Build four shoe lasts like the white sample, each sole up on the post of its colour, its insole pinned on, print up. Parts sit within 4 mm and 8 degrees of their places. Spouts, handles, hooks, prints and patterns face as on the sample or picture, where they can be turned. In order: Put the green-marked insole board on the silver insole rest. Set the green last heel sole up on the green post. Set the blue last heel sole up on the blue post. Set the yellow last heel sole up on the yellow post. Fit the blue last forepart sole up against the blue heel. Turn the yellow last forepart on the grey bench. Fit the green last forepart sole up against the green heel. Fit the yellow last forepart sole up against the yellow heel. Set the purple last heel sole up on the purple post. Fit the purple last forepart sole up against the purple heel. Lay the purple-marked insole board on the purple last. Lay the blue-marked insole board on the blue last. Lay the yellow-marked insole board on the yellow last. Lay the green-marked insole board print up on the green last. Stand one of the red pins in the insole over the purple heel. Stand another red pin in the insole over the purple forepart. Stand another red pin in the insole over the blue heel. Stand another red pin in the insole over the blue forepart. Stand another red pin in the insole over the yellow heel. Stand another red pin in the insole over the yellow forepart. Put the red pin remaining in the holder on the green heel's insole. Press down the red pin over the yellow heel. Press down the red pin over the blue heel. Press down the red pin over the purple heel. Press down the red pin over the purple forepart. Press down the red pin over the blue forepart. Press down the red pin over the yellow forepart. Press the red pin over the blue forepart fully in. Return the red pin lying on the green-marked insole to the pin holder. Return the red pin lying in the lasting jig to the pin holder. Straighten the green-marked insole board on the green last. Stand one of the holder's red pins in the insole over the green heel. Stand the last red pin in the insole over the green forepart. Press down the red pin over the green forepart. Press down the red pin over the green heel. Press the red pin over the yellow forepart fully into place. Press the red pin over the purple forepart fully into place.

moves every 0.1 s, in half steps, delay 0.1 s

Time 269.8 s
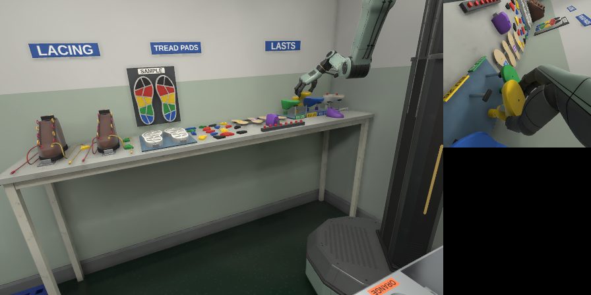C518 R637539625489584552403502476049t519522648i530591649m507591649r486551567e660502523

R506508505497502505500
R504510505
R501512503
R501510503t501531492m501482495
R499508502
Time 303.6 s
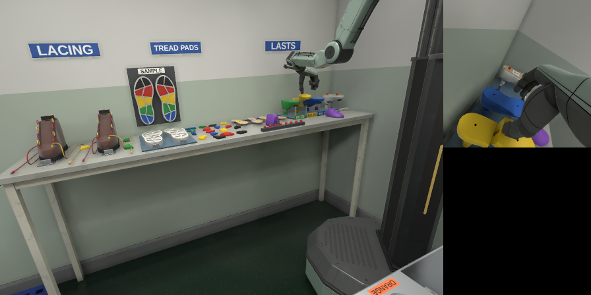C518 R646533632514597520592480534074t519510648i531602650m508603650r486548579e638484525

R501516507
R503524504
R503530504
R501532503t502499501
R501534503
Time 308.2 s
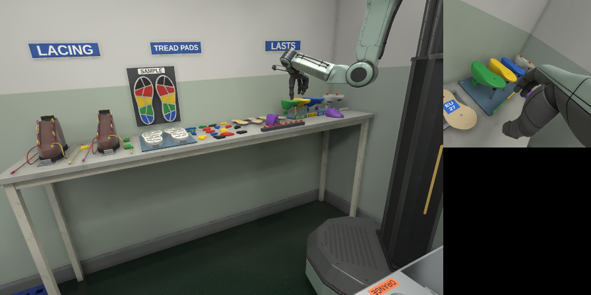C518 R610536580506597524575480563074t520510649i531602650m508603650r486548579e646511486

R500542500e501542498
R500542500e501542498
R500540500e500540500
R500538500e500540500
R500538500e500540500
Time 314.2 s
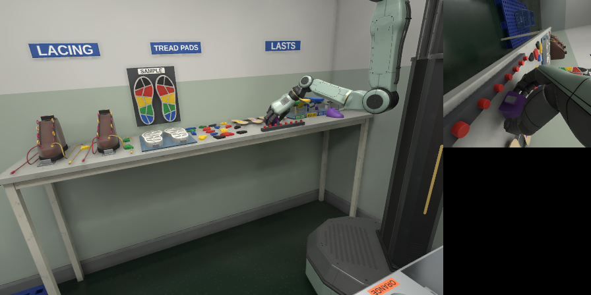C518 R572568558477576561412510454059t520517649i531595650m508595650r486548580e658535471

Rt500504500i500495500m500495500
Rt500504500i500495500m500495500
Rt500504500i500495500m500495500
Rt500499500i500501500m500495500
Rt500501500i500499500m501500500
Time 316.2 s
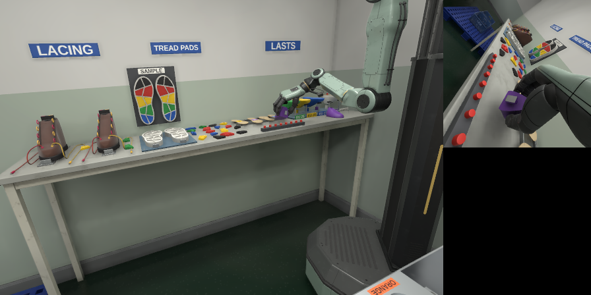C518 R587557564470591530405474485043t520525649i531588650m508585650r486550568e654536476

R553486528458530521500
R554488526458530521500
R554490526458528521500
R554494526458528521500
R554498526456530520500
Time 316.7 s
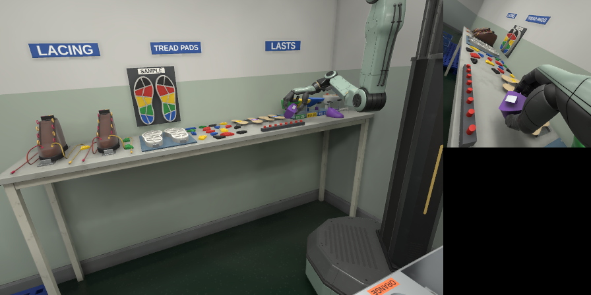C518 R602554570455589502414456525043t520525649i531588650m508585650r486551567e654536482

R554500526456530520500
R552500525458528521500
R553502523458528521500
R555504524458528521500
R555504524458530521500
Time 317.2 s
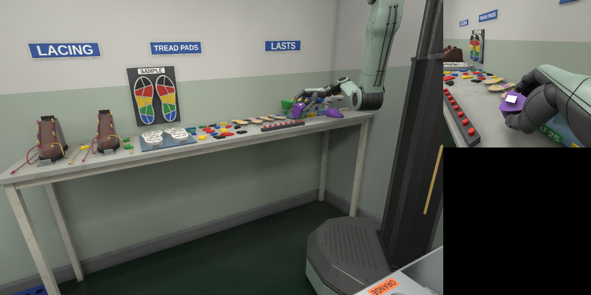C518 R616554576435574482436460565043t520525649i531588650m508585650r486551567e656535487

R553502523456530520500
R554504522456528520500
R552504521458528521500
R551506520458528521500
R548508516461526518500
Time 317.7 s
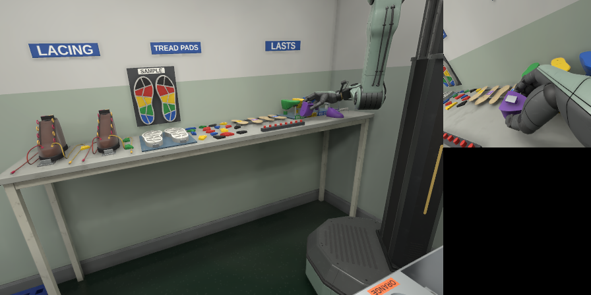C518 R630554582416548477465483592043t520525649i531588650m508585650r486551567e659535490

R540506514468522515500
R530506511476516512500t502537489
R517512507486510506500
R505516503495504502500
R500510500
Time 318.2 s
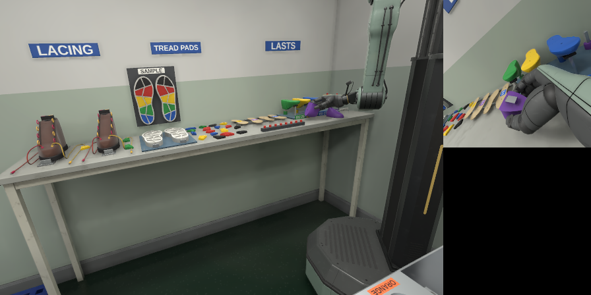C518 R638555586408533481480502598043t519525649i530588650m508586650r486551567e660535490

hold
R501500498
hold
R500500500t504538488
R500504500498502499500
R500508500
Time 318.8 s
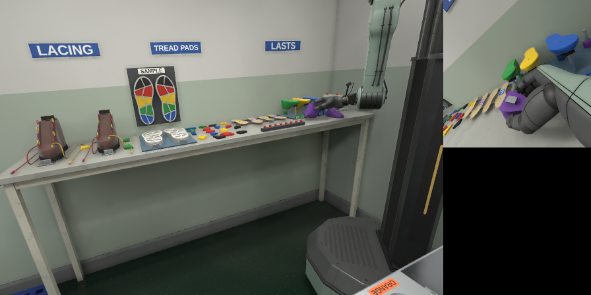C518 R638557586407533481481502598043t519525649i530588650m508586650r486551567e660535490

R500510500499502497500
R500512500499502497500t503529493i499484497m500486496
R498508499499502497500t501510498i500495499m500495498
R498504499t500499500i500501500m499500500
Rm500501500
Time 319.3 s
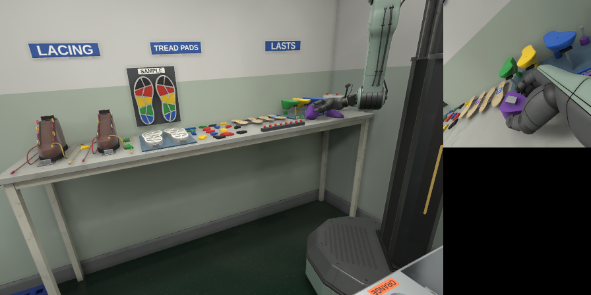C518 R638560586408535483483504598045t518524649i531588650m508586650r486551567e660535490

Ri499501500
Rt500500499i500501500m500501500
Rt500498500i500503500m500503500
Rt500494500i500506500m500507500r500499503
Rt501492500i500509500m500509500r500497507
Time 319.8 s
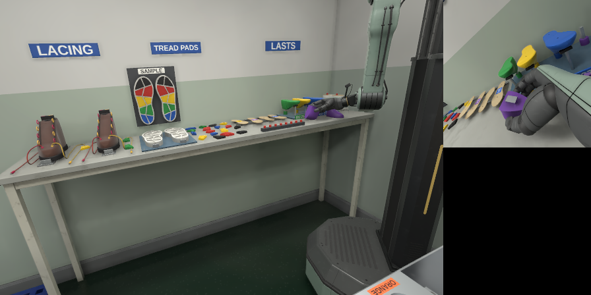C518 R638560586408535483483504598051t519521648i531592650m508589650r486551567e660535489

Rt501495500i500506500m500506500r500497508
Ri500501500r500499507
Rr500500505
R500498500501500494500
R503492499502500488500t500501500r500500502
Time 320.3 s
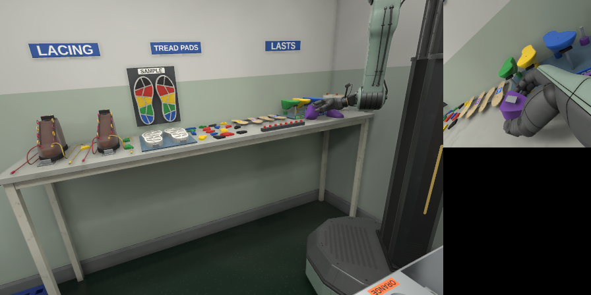C518 R638560586408535483483504598063t519515648i531597650m508597650r486548578e660535489

R501484498504500475500
R498480499508498463500
R496480500509496453500
R494484499510496447500
R492488498511498445500
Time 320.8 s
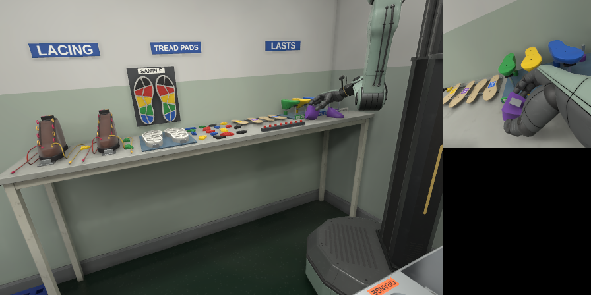C518 R639557586425564484483504598062t519515649i531597650m508597650r486548579e658535487

R489494499510498447500
R488496498512496447500
R486498497513496446500
R486500497511498445500
R486500497511498445500
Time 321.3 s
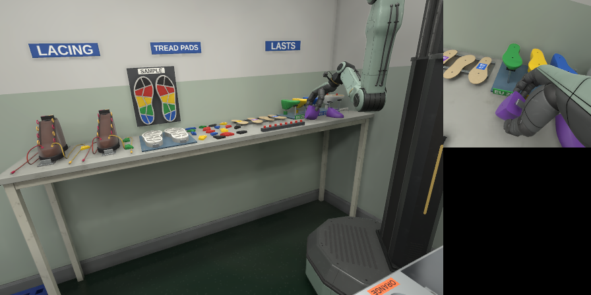C518 R637557585468594491482503598062t519515649i531597650m508597650r486548579e655536483

R486502497511496445500
R486504497510498447500
R488506498510498447500
R488508498511496445500
R486508497511496445500
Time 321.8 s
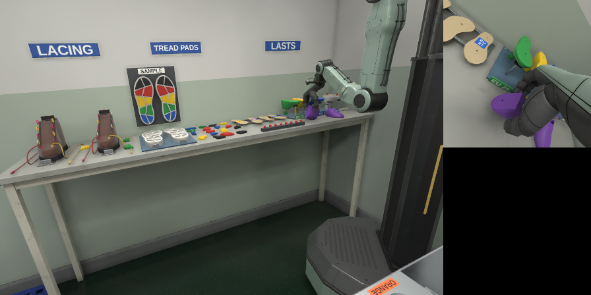C518 R636558585520598501482503598062t519515649i531597650m508597650r486548579e653536480

R486508497511498445500
R488508498511498445500
R489510499511498445500
R489510499510498451500
R490510497509498457500
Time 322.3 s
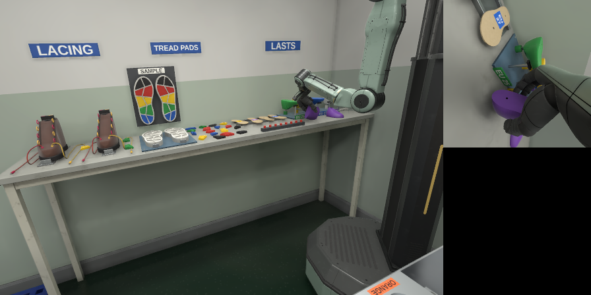C518 R634559585566574511481503598062t519515649i531597650m508597650r486548579e652536481

R494508499505498469500
R496504498502498483500
R500502500501500494500
hold
R500500500500500500500
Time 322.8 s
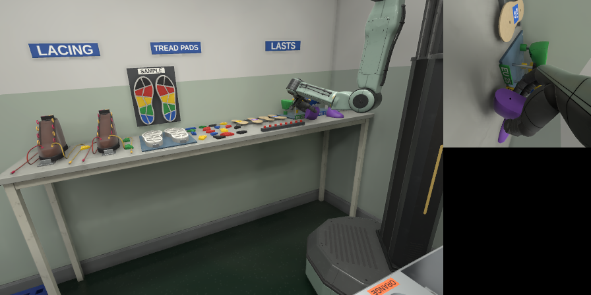C518 R634560585580559514481503598062t519515649i531597650m508597650r486548579e650536482

hold
Rt500502500i500498500m500498500
R500500500499498502500t500505500i500495500m500495500
R500498500499496502500m500495500
R500498500499496502500t500504500i500495500m500495500
R500500500t500504500i500494500m500495500
Ri500494500m500495500
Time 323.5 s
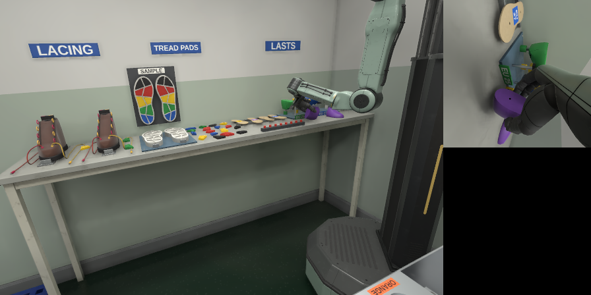C518 R633560585579559515479503598054t520520649i531593650m508592650r486548579e651536482

Rt500504500i500499500m500495500
Rt500499500m500498500
Rt501514498i499492498m500494498r500500499
Rt502528494i499484497m500488496r500500496
Rt503539489i498480495m500482493
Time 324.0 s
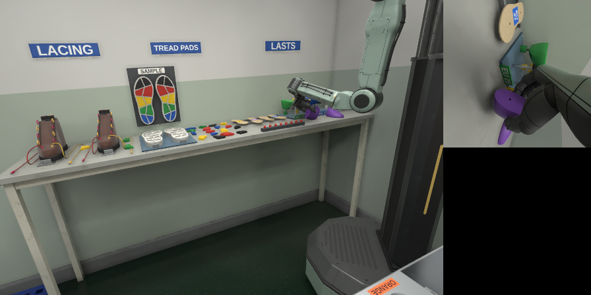C518 R633560585579560515478504598046t520522649i530588650m508586650r486548579e651536481

Rr500500496
Rt504538489i498479495m499482494r500500497
R500496500r500500497
R500484500r500501497
R502470501502502501500
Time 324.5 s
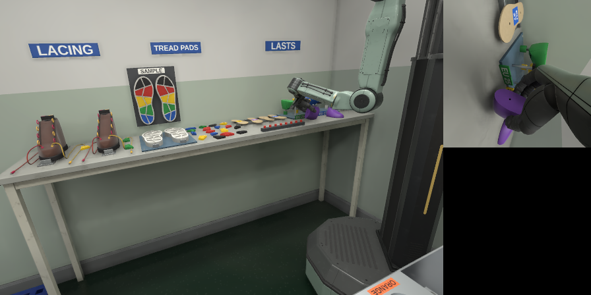C518 R633560585579560515478504598044t519523649i531587650m508586649r486549573e651536481

R508452511503506506500i498480495r500501497
R515438524506510510500
R525424543511518517500r500501497
R536412557515526524500
R543406568516530529500
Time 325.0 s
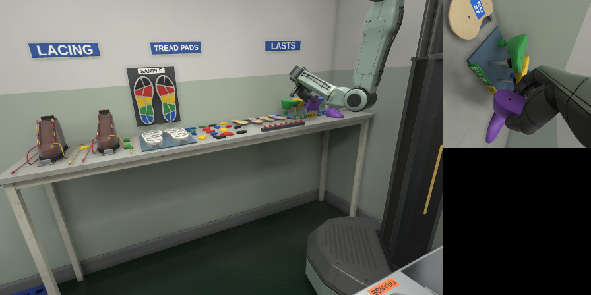C518 R638544592573567511489495599044t519523649i531587650m508586650r486550568e647535487

R547410574519534533500r500501499
R553432580523538534500
R555456585524538535500
R557470586524538535500
R558476587523540537500
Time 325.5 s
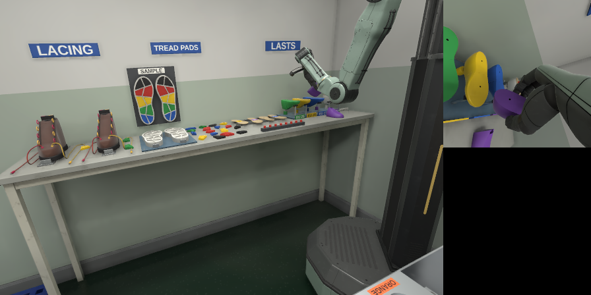C518 R651526613550586505527479594044t519523649i531587650m508586650r486551567e641529510

R559486585525540538500
R558498584525538538500
R556518583525538538500
R557534582525538538500
R554544578524538535500
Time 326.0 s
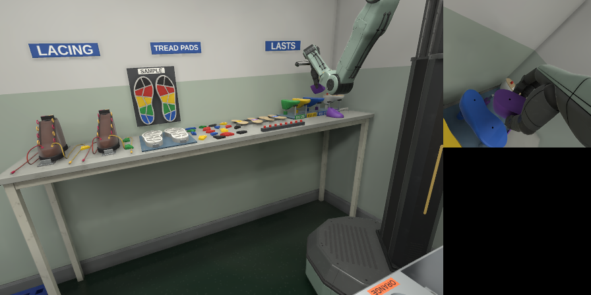C518 R666527637519597512568478570044t519523649i531587650m508586650r486551567e646521530

R551546572522536532500
R539542559519528528500
R527534543516520522500
R515530524510512512500
R503528508t505539488
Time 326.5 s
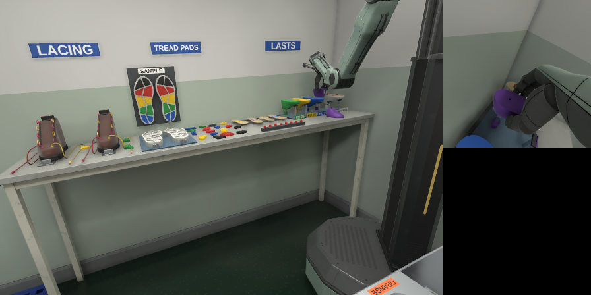C518 R676537653499597525588489547044t519523649i531587650m508586649r486551567e653515540

R498520499
hold
hold
hold
R500504500503502504500
R501508498503502506500
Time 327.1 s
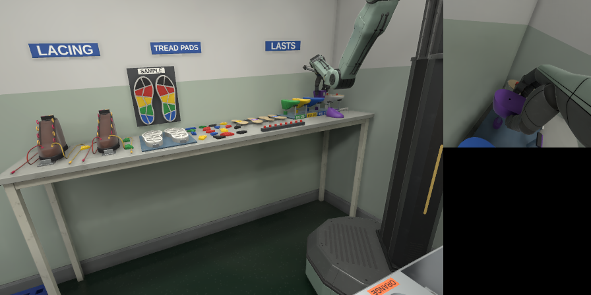C518 R677541654498596527589489545044t520523649i531587650m508586650r486551567e654515539

R501510498
R501510498
R499510497
R498512499
R500518500
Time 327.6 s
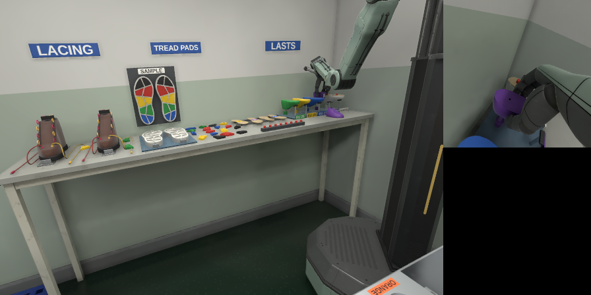C518 R677543654496596528589491544044t520523649i531587650m508586650r486551567e654516538

R500522500
R501522498
R501520498
R501516498
R500512500
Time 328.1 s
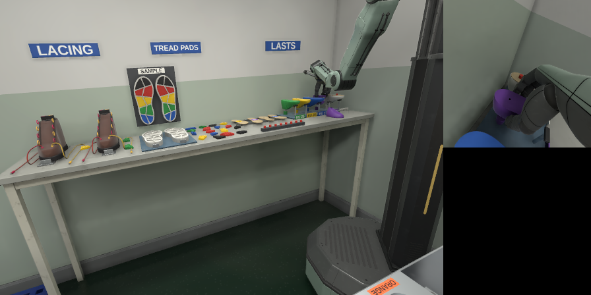C518 R677549654496596528589491544044t520523649i531587650m508586650r486551567e654517537

R500506500
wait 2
Rt503530493i498484497m499487496
Rt501510498i499495499m500495499
R500500500t500499500i500501500m501500500
Rm500501500
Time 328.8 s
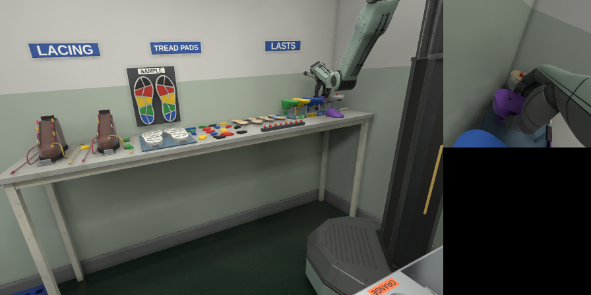C518 R677551654496596528589491544045t520523649i531588650m508586650r486551567e654517537

Ri500501500
Rt500501500i500501500m500501500
Rt500498500i500503500m500503500
Rt500496500i500506500m500506500r500499504
R500498500t500497500i500504500r500499506
R499492497t500499500i500501500m500503500r500499506
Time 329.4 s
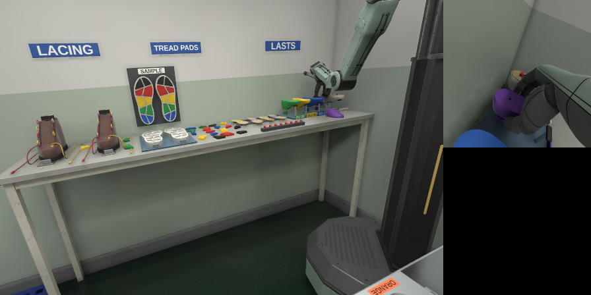C518 R677551654496596528589491544054t520519649i531592650m508591650r486551568e654517537

R498480495t500501500r500499507
R498468490r500499506
R497452485t500501500r500499505
R497450480502494496500t500498500i500503500m500503500
R498458478506482489500t500494500i500507500m500507500
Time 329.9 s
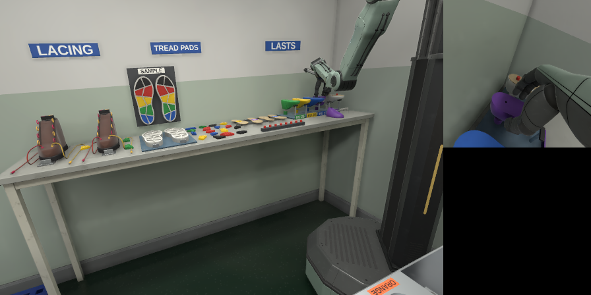C518 R677544652496596529589491544056t520518649i531593650m508594650r486549579e654517536

R498466474509470482500t500491500i500510500m500509500
R499470468513460475500i500507500
R499474463515454472500
R497482462518454471500
R497488462518454471500t500499500
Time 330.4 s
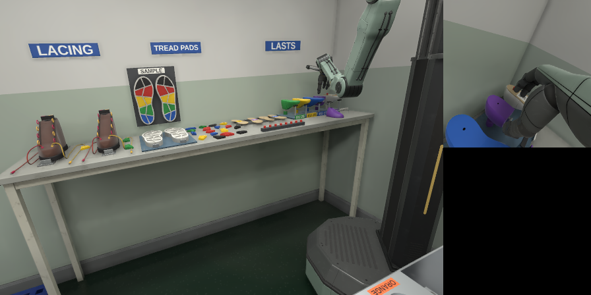C518 R676534645503593537569471566074t519510649i531603650m508603650r486549579e655526522

R500492462517452473500
R501494464517454473500
R501500467516458474500
R500504470512462477500
R500508473511466479500
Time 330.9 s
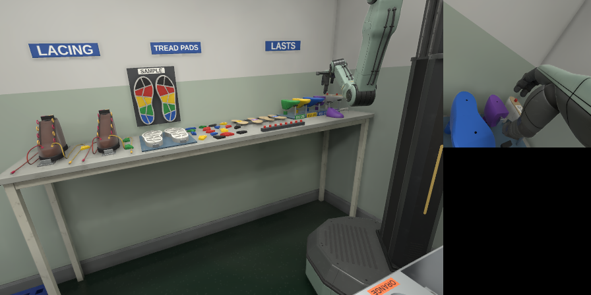C518 R676531637508585552529448580075t519509649i531603650m508603650r486549579e657533501

R500510475512468481500
R501512476511468483500
R503512477509470482500
R503514477509470482500
R500514478509470482500
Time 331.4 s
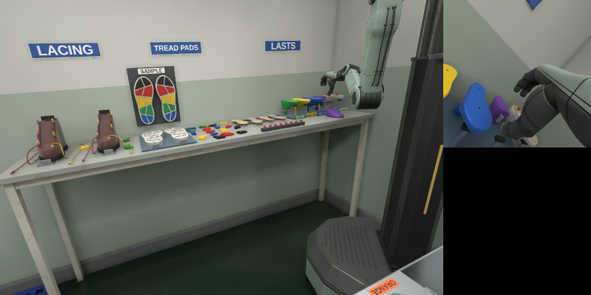C518 R676533629505577564488437577075t519509649i531603650m508603650r486549579e658535491

R500516478509470482500
R501518476510468481500
R502518474511466479500
R500518473512462477500
R501520469513456475500
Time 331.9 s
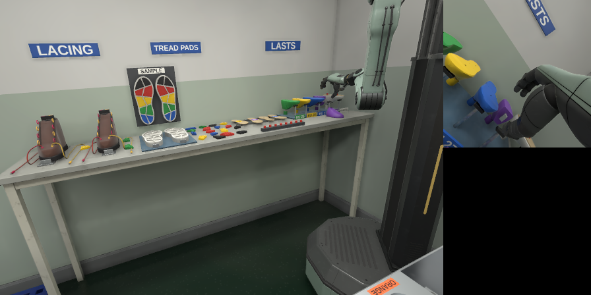C518 R676537623499570572455435562075t519509649i531603650m508603650r486549579e659535489

R501522467514454473500
R504522466515452472500
R504524466516452470500
R504528466514452469500
R503532468513450471500
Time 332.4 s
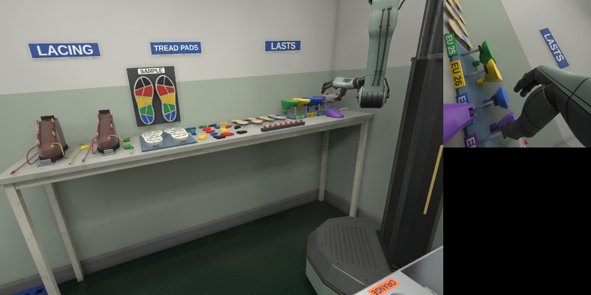C518 R676542615485561578423444530075t519509649i531603650m508603650r486549579e665534494

R503532468513450471500
R503536468511452470500
R501536467511452470500
R502534470513454471500
R502530474511460474500
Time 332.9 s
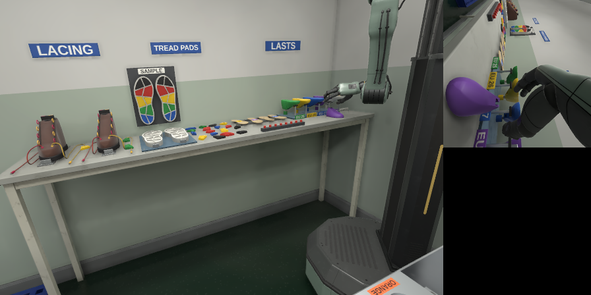C518 R676551604465556575407470478075t519509649i531603650m508603650r486549579e673531503

R502524479507468479500
R501516485504478484500
R499508493500486491500
hold
hold
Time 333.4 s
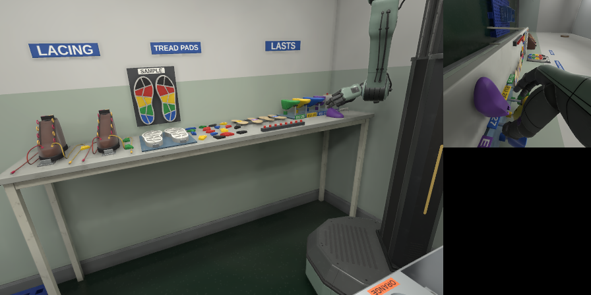C518 R676557599455556569413488453075t519509649i531603650m508603650r486549579e677528508

hold
R499514502
R498528504501500498500
R498540504
R498544504
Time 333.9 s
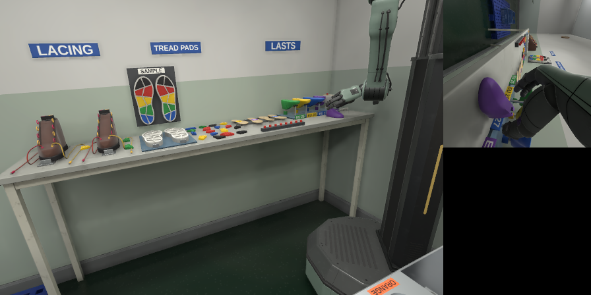C518 R676560599455557569413488452075t519509649i531603650m508603650r486549579e677528509

R498542504
R498536504t500502500i500499500m500498500
R499522502t500505500i500496500m500495500
R499510502t500505500m500495500
R499504502t500505500i500495500m500495500
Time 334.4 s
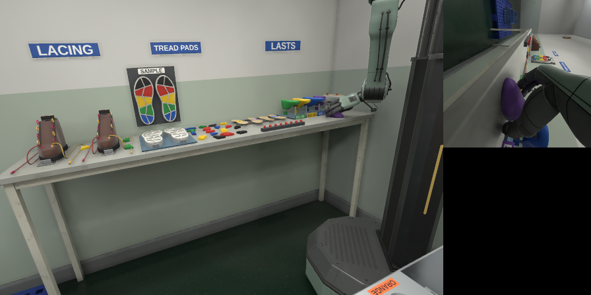C518 R675570600455557569413489452072t520510649i531602650m508601650r486549579e677528509

Rt500504500i500495500m500495500
Rt501504500i500495500m500495500
Rt500504500i500495500m500495500
Rt500504500i500495500m500495500
Rt500499500i500495500m500495500
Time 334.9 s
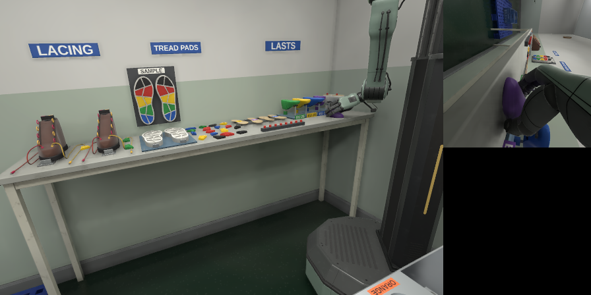C518 R675571601455557569413489452058t519517649i530595650m508593650r486549579e677528510

Ri501500500m500495500
Rm500494500
Ri500501500m500498500
Rt501509500i500495500m500498499r500500499
R500500500t501517498i499491499m500495498r500500496
